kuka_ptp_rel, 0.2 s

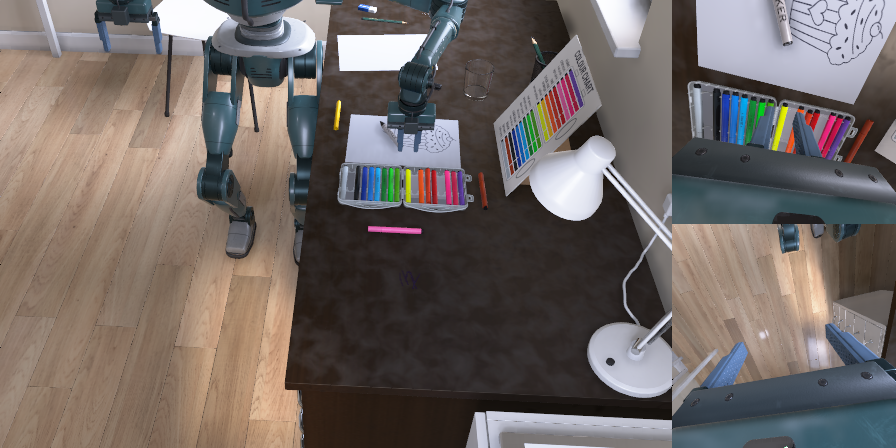R joints 114 52 -88 108 -69 105 -120, 400 -221 1065, -1 -1 -100, 0 100 -1, 110. L joints 71 71 -78 92 85 -90 20, 432 431 835, -9 0 -100, 1 100 0, 27. Torso joints 329. Base. Camera 1853 335 1937, -72 -4 -70, -6 100 1

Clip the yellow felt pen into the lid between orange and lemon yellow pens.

L: PTP_REL {A1 -0.85, A2 1.47, A3 0.18, A4 8.34, A5 1.80, A6 -2.57, A7 6.87}
